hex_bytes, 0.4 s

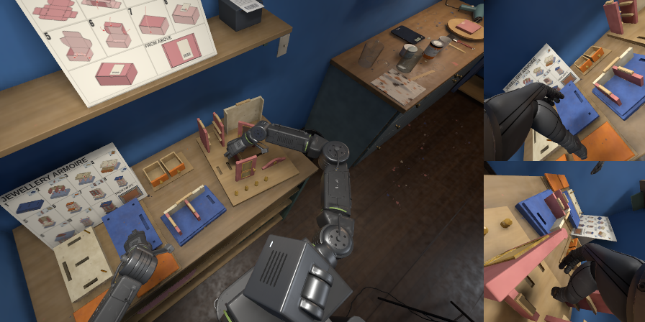R -6 917 606, -19 93 31, -86 0 -51, 32, tips 12 17 104, 20 61 105, 5 62 105, -8 34 55, -18 33 50. L -280 823 175, 0 100 0, 60 0 -80, 81, tips 13 10 103, 18 -89 104, 3 -90 105, -11 -90 102, -24 -88 86. Base. Camera 1069, 3 85 53, 100 -4 0

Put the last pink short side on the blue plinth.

84E6F99DA8077B382699C8008008008008008008008008008008008008008008008048007FF800800800000800800800800800800800800800800800800800800800800800800
